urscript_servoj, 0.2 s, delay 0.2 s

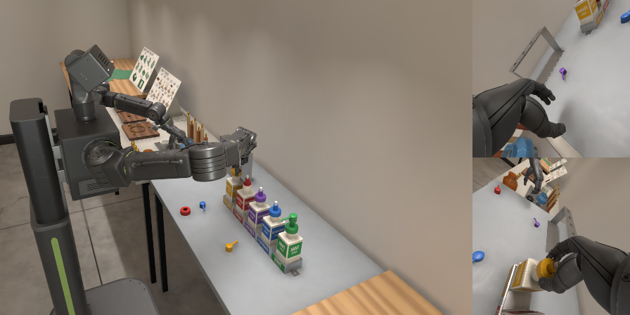R joints 110 45 -114 96 119 -45 -28, 541 -130 158, -1 -1 -100, 40 92 -1, 32, tips 13 17 104, 20 61 105, 5 62 105, -8 34 52, -17 33 47. L joints 83 81 -93 125 72 -47 20, 453 269 90, 0 0 -100, -87 50 0, 45, tips 12 -11 104, 20 -68 105, 5 -68 106, -8 -34 55, -18 -33 50. Torso joints 640. Base. Camera -47 -1177 829, 43 78 -45, 88 -47 4
servoj([1.9121, 0.7933, -1.9952, 1.6767, 2.0756, -0.7917, -0.4869]) # right
rq_move(154) # right
set_thumb([0.013, 0.017, 0.104]) # right
set_index([0.020, 0.061, 0.105]) # right
set_middle([0.005, 0.062, 0.105]) # right
set_ring([-0.008, 0.034, 0.052]) # right
set_little([-0.017, 0.033, 0.047]) # right
servoj([1.4480, 1.4098, -1.6263, 2.1740, 1.2489, -0.8164, 0.3440]) # left
rq_move(113) # left
set_thumb([0.012, -0.011, 0.104]) # left
set_index([0.020, -0.068, 0.105]) # left
set_middle([0.005, -0.068, 0.106]) # left
set_ring([-0.008, -0.034, 0.055]) # left
set_little([-0.018, -0.033, 0.050]) # left
set_torso([0.640])
set_base([0.000, 0.000, 0.0000])

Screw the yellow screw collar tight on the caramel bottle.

servoj([2.1171, 0.7220, -2.2065, 1.9536, 1.2687, -0.8039, 1.0853]) # right
rq_move(201) # right
set_thumb([0.014, 0.030, 0.101]) # right
set_index([0.019, 0.053, 0.104]) # right
set_middle([0.005, 0.053, 0.103]) # right
set_ring([-0.008, 0.034, 0.049]) # right
set_little([-0.018, 0.033, 0.044]) # right
servoj([1.4499, 1.4078, -1.6252, 2.1729, 1.2500, -0.8195, 0.3443]) # left
rq_move(112) # left
set_thumb([0.012, -0.010, 0.104]) # left
set_base([0.000, 0.000, -0.0002])
